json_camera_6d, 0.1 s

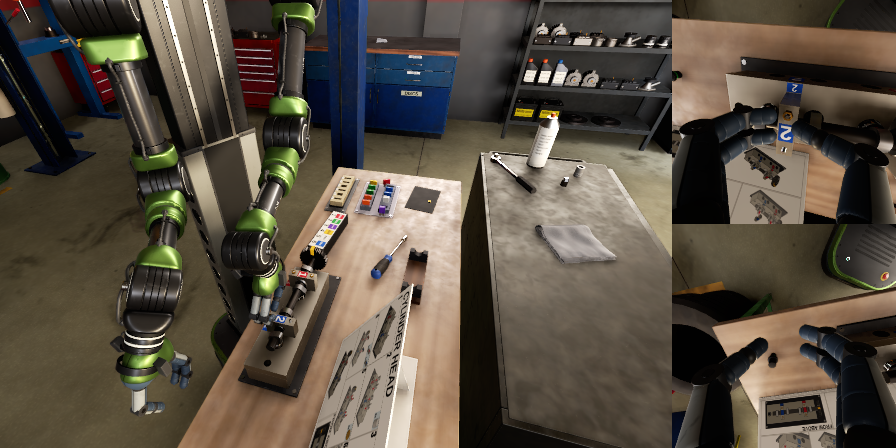R -321 324 664, 3 78 62, 38 -59 72, 35, tips 0 -27 146, 12 25 147, -12 25 147. L -153 216 817, -2 88 47, 28 -44 85, 14, tips 0 16 130, 12 -15 131, -12 -15 130. Base. Camera 1599, -2 -79 -62
{"right": {"position": [-0.321, 0.324, 0.664], "rotation": [-0.926, -0.213, 0.312, 0.376, -0.585, 0.718], "gripper": 0.035, "thumb": [0.000, -0.027, 0.146], "index": [0.012, 0.025, 0.147], "middle": [-0.012, 0.025, 0.147]}, "left": {"position": [-0.153, 0.216, 0.817], "rotation": [-0.959, -0.154, 0.239, 0.283, -0.445, 0.850], "gripper": 0.014, "thumb": [0.000, 0.016, 0.130], "index": [0.012, -0.015, 0.131], "middle": [-0.012, -0.015, 0.130]}, "base": [0.000, 0.000, 0.000]}

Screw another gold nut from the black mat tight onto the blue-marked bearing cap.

{"right": {"position": [-0.321, 0.323, 0.664], "rotation": [-0.926, -0.213, 0.311, 0.376, -0.585, 0.718], "gripper": 0.035, "thumb": [0.000, -0.027, 0.146], "index": [0.012, 0.025, 0.147], "middle": [-0.012, 0.025, 0.147]}, "left": {"position": [-0.151, 0.213, 0.820], "rotation": [-0.939, 0.236, -0.251, -0.332, -0.429, 0.840], "gripper": 0.014, "thumb": [0.000, 0.016, 0.130], "index": [0.012, -0.016, 0.131], "middle": [-0.012, -0.014, 0.130]}, "base": [0.000, 0.000, 0.000]}
